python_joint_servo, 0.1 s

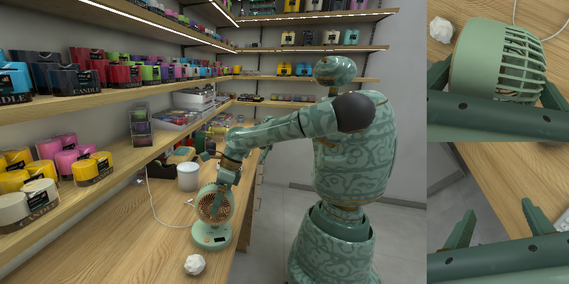R joints 74 3 -72 109 -149 75 -9, 413 198 118, 9 76 -65, 99 -12 1, 70. L joints 43 117 -48 115 -112 64 22, 390 595 121, 22 28 -94, 44 -89 -16, 110. Torso joints 182. Camera 102 1086 526, 49 -80 -34, -85 -52 1
right.servo_j([1.295, 0.059, -1.265, 1.899, -2.596, 1.311, -0.165])
right.gripper.move(0.070)
left.servo_j([0.758, 2.050, -0.842, 2.009, -1.956, 1.116, 0.389])
left.gripper.move(0.110)
torso.move(0.182)

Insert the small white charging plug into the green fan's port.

right.servo_j([1.295, 0.061, -1.265, 1.902, -2.597, 1.311, -0.164])
left.servo_j([0.770, 2.080, -0.830, 2.030, -1.933, 1.132, 0.376])
